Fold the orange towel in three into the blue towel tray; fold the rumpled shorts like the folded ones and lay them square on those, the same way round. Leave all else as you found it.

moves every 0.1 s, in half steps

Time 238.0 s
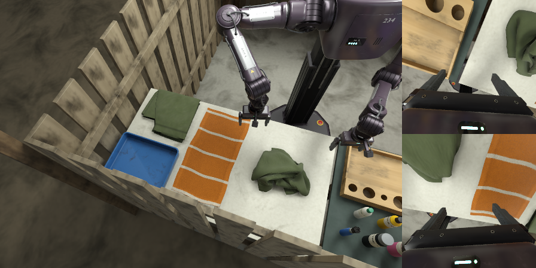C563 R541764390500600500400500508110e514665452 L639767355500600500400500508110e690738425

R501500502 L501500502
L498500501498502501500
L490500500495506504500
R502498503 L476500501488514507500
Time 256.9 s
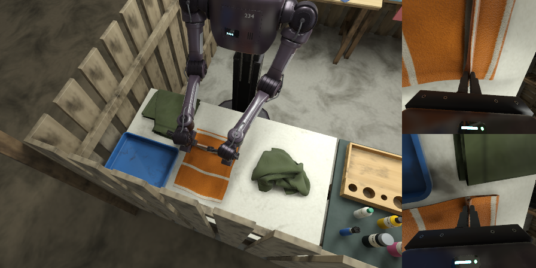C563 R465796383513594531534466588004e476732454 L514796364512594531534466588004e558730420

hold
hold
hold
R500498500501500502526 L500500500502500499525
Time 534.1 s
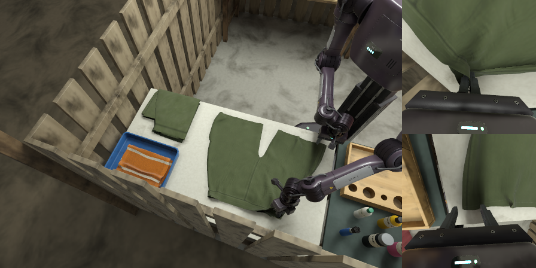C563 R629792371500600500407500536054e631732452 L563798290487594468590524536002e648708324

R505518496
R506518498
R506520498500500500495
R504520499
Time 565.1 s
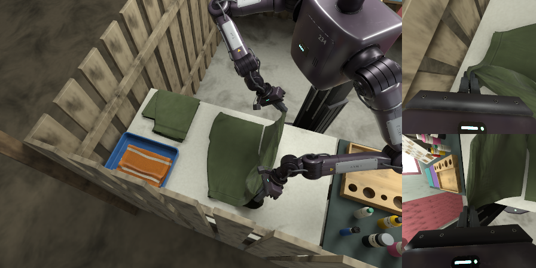C563 R574740392567569474435572525004e508675481 L535765301447575460500547588002e653709322

hold
hold
hold
hold
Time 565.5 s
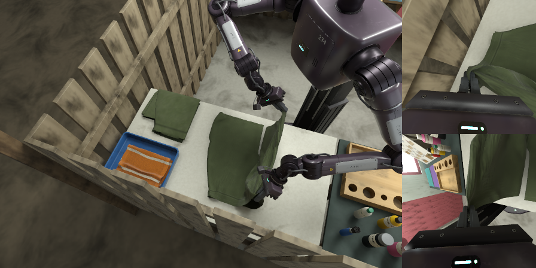C563 R574740392567569474435572525004e508675481 L535765301447575460500547588002e653709322

hold
hold
hold
R487500510502500506500 L491494507504496505500
R474500515503500510500 L481488512509490508500
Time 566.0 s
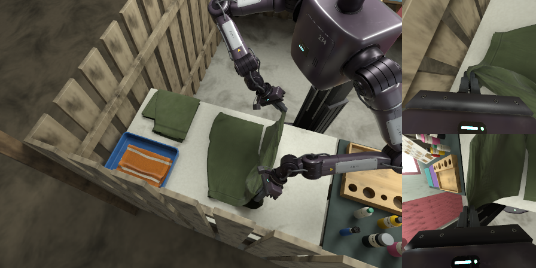C563 R573740393566571474434571526004e508674481 L534765301446574461498546589002e653709322

R470498516503500510500 L477488513512488509500
R471498518505500509500 L476490511512488509500
R471500518506500511500e497476505 L479494512512488509500
R472500517504500512500e497474505 L479494512512488509500
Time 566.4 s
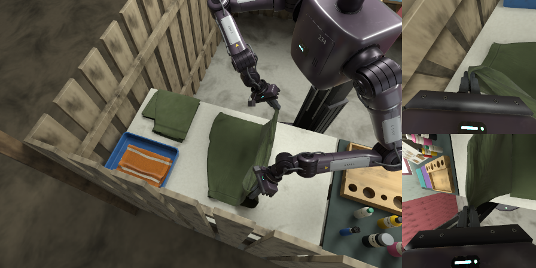C563 R566740396560576476429564528004e507670483 L529763304445574462487537592002e649715327

R472500517503500510500 L480496513512488509500
R472500517503500510500 L480498513513488510500
R472502517503500510500 L479500512513486510500
R472504517505500509500 L480502510513486507500
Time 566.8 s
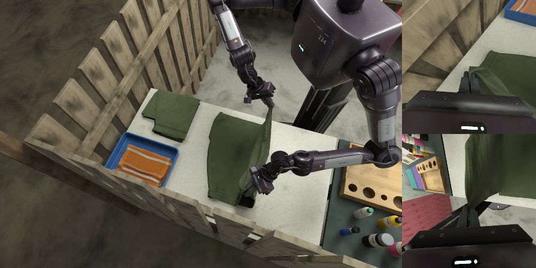C563 R560740399554582478424558530004e507666485 L524762306443574464476527593002e645719331

R472506517505500509500 L481506512513488507500
R474508515503500510500 L480508510513488507500
R474512515503498510500 L480510510513486507500
R474516515505498509500 L483512511513486507500
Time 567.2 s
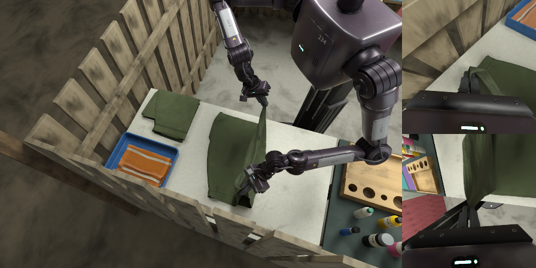C563 R553742403548586481420551531004e507664487 L519764308443575466465515593002e640723336

R474516515505500509500 L483512511513486507500
R474516515503500510500 L483514511514486504500
R474518515503500510500 L481514512514486504500
R472518517505500509500 L481516512515486506500
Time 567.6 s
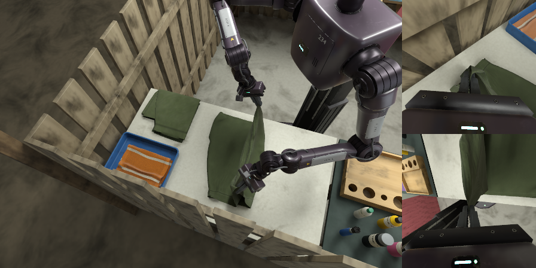C563 R547746406542589484417545532004e507663487 L515767311444576468455504589002e635726340

R472518517505500509500 L480516510517484505500
R472520517503500510500 L480514510517484505500
R472524517503500510500 L481516512518484504500
R472526517505500509500e500494500 L481518512517482502500
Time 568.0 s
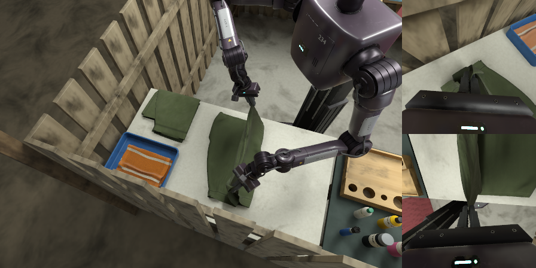C563 R541750409535593486414538533004e508663488 L510771313445578472445491583002e629729346

R472526517503500508500 L480520510518480501500
R471528515502500509500 L480520510518480501500
R472530517503500510500 L483520511518482501500
R472530517505500509500 L483520511517482499500
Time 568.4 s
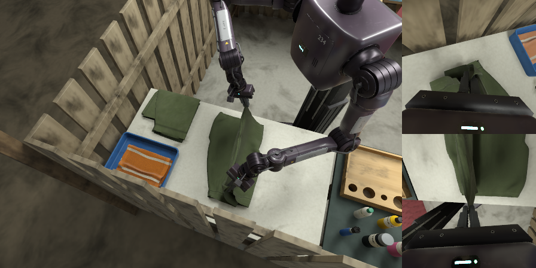C563 R534757413529595489411531534004e508663489 L506776315448582475434480572002e622731351

R474530515503500508500 L482520509517480499500
R474530515502500509500 L483518508517480499500
R476530514502500509500 L485518510516480500500
R474530513503500508500 L485518510516480500500
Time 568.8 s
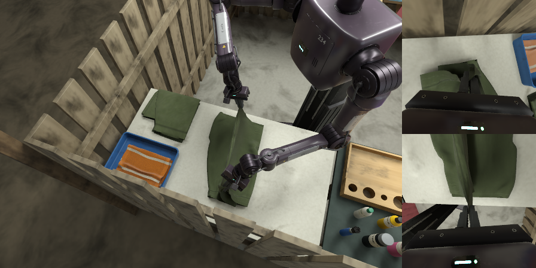C563 R528763416523597490410525535004e508665489 L502780317453585479424472559002e614732355

R476532514503500508500 L485518510514480499500
R476534514503500508500 L485518510514480499500
R477534513503502508500 L486518508514480499500
R479534512502500509500e499506493 L486518508514480499500
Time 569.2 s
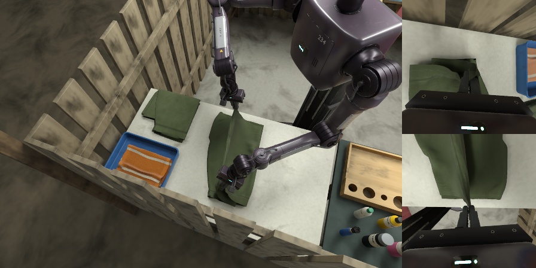C563 R522771418518598493409519536004e508667488 L498784319456588482416467543002e608731358

R479534512503500508500e499506488 L488516507514480499500
R479534512503500508500e499508493 L488516507513480497500
R481534512502500506500 L489516506512482496500
R482532509502500506500 L489514506510484497500
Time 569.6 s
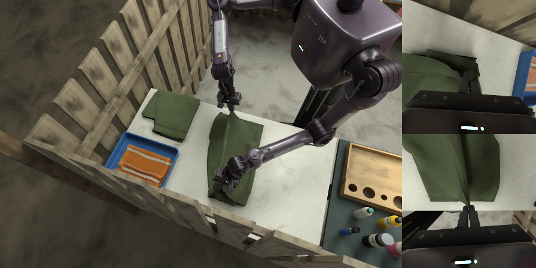C563 R517778421513599495408514536004e508669487 L495788321461591485410466527002e601730360

R485532510502500506500 L491514505510484497500
R486530508502500506500 L491512505509484498500
R485530507502500506500 L492512506508486497500
R488530507502500506500 L494512505508486497500
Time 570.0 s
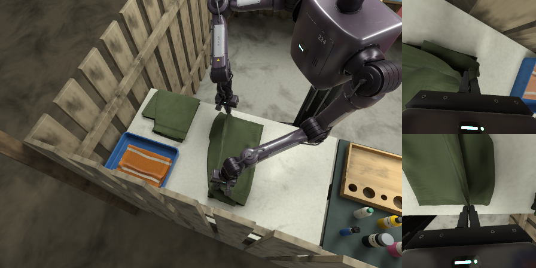C563 R513785422509600496407510536004e508672485 L492791322465593487407467514002e596728361

R489528509 L494510505508486497500
R488528507501500504500 L495510504508488497500
R492530506501500504500 L495510504506488495500
R492526506502500503500 L497510502506490495500
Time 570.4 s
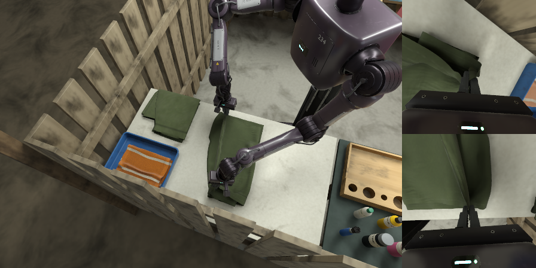C563 R511792424506600497407507536004e509676484 L491794323469594489405469504002e591726361

R495514504502500503500 L498504501503494498500
hold
L502500499
hold
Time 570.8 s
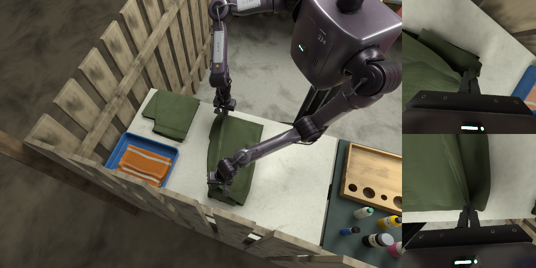C563 R510793424505600498407505536004e509677483 L490794323471595490404470501002e590726361

L502500499
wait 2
R501504502 L502502499
R500508503 L502504499502498499500
R498510501 L499506498500498497500
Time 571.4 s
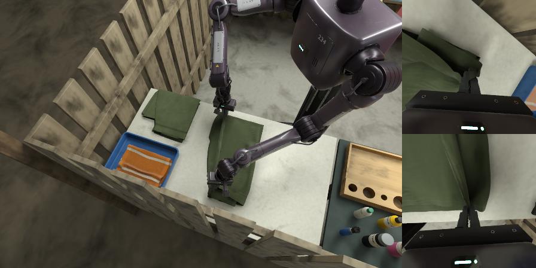C563 R510794424505600498407505536004e509677482 L490795323471595490404471500002e589726361

R498510501 L497506500500500497500
R498510501e499500493 L499506498
R498510504e499500493 L500506497502500499500
R497508502e500502497 L500506497
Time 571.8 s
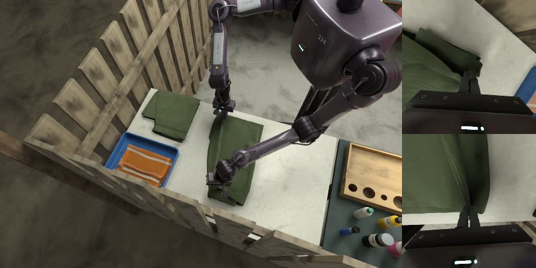C563 R509796424505600498407505536004e509678481 L490796323473596491404473500002e587724360

R500508503e500504497 L499504498500498497500
Re500502497
hold
hold
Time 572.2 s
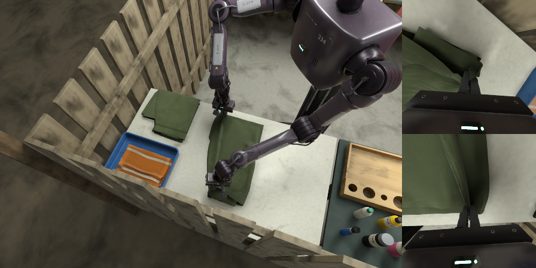C563 R508797424505600498407505536004e509678481 L489797323474596491403474500002e586724359

hold
L502500499
R501502502500500500514 L502500499498500501513
hold
L502500499500500500500
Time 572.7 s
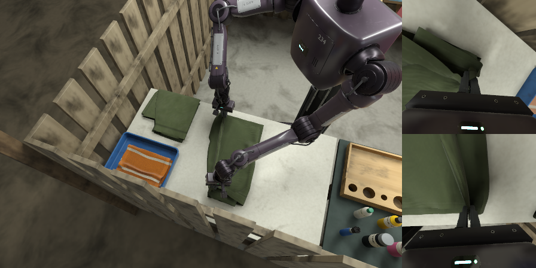C563 R508797424505600498407505536012e509678481 L489797323474596491404474500002e586724360

hold
hold
hold
R503500500500500500508
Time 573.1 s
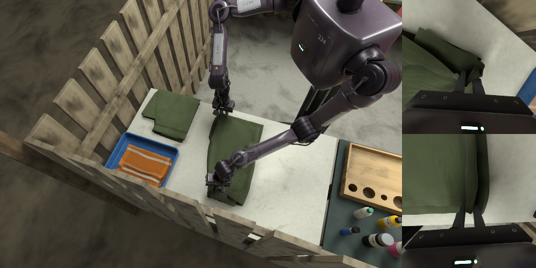C563 R508797424505600498407505536025e509678481 L489797323474596491403474500015e586724359

R498500501 L500498497
R492498503500500500508 L498496494
R491498505 L498496491
R491498505500500500505 L498494491
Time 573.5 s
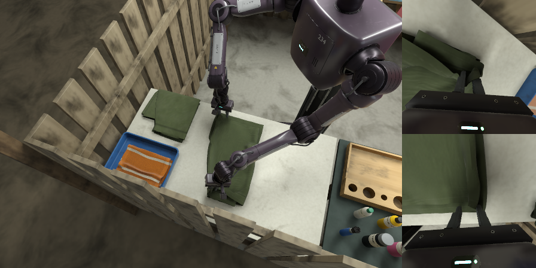C563 R507797425505600498407505536039e509678482 L489797322474596491403474500015e585723359

R491498505 L498490491
R491496505500500500505 L498488491
R491496505 L498488491
R491494505500500500504 L498488491500500500503
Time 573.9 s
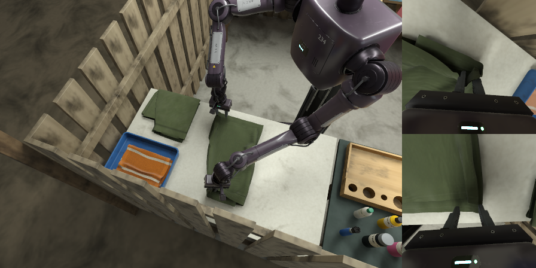C563 R504796426505600498407506536048e509677482 L488794320474596491403474500015e584723358

R491486505 L498482491498500501500
R491476505501500502500 L500478490498502501505
R494466502 L503472490498504501500
R497458502501500504500 L505468491498506504500
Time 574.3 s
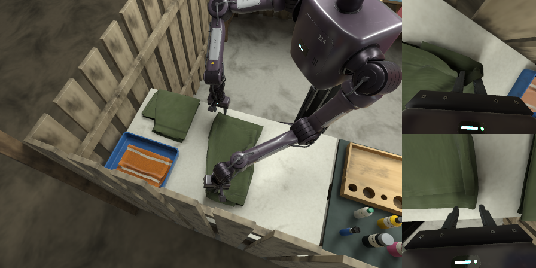C563 R502790427504600498407504536048e508674484 L488789318473596491404473503020e585723357

R498454501e496470511 L508466494497506502500
R500454500501500502503 L509464498497506502505
R500454497501500502500 L511462501497508502500
R503454495501500502500 L517462502497510502500
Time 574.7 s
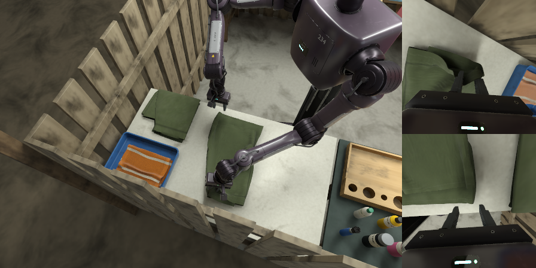C563 R502780426502600499407502536048e508668487 L490781317471595490405472509025e589725358

R504450492 L521460504496510501500
R505448491501500502500 L523458507494510502505
R507446489501500504500 L527456512494512502500
R511446489e498472497 L528456513494514502500
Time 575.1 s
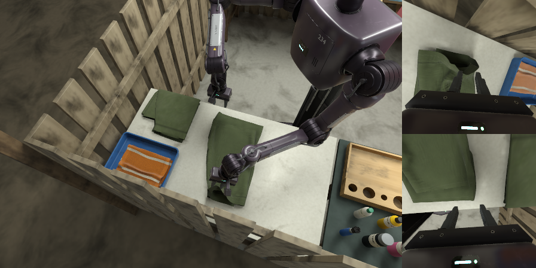C563 R503768424500600499407500536051e508663488 L495771319468594489406471518030e595728359

R508462491e498476497 L520470510497510502500
hold
hold
L500500500
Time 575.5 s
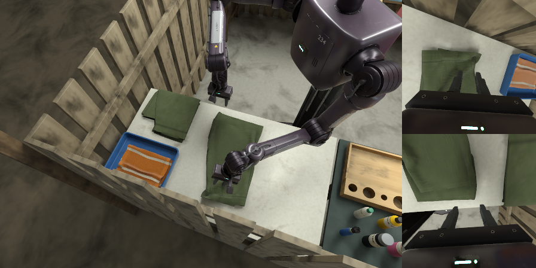C563 R503765423500600500407500536051e507660488 L496769320467594489407470522030e598729360

hold
hold
hold
R504500499
